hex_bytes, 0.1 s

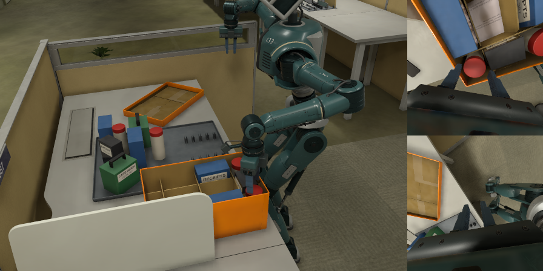R 110 630 1790, -1 100 0, 100 1 -5, 26. L 128 773 931, 4 100 -2, 39 1 92, 60. Base. Camera 949, -2 53 85, 100 4 0

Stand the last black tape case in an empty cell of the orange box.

800800800800800800C3F7F47FF74C7F78006FC6A1800800800
